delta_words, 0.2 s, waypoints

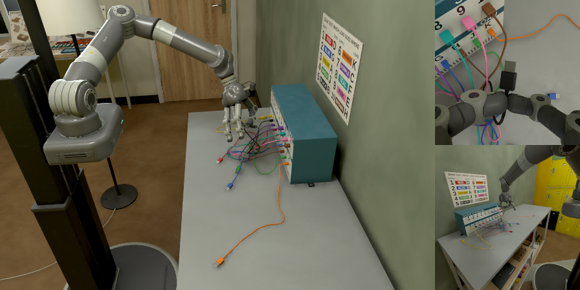R 87 683 1146, 37 86 -35, -63 -5 -78, 0, tips 0 -11 159, 30 95 177, 0 8 160, -30 95 176. Base. Camera 893, -3 55 83, 100 5 0

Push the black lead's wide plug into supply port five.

R right 3 up 5 away 25 tipnear 1 ccw 9 tipright 2t500516488i500500500m500476482r500500500 B500500500
